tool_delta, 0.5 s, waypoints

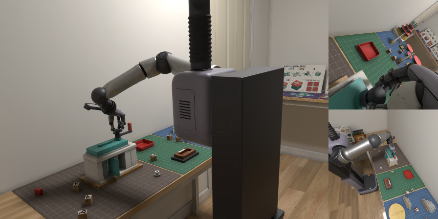R -230 359 1146, 0 100 1, 50 0 87, 25, tips 13 19 104, 20 56 105, 5 56 105, -8 34 54. Base. Camera 552, -1 23 97, 100 5 0

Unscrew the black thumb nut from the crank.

R500500500501500360484t501515496i499494498m500494498r500500497 B500500500
